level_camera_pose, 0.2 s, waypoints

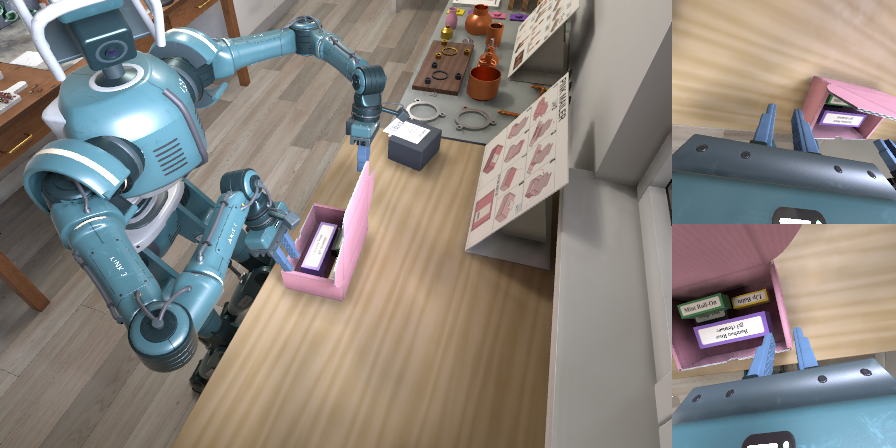R -138 752 585, 32 94 -10, -30 0 -95, 27. L 29 727 859, -8 97 -23, -28 -24 -93, 23. Base. Camera 862, -4 74 67, 100 5 0
R466688396532594490470500405027 L507682465492597477472476407023 B500500500

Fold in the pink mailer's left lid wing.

L507682465492597477472476407021
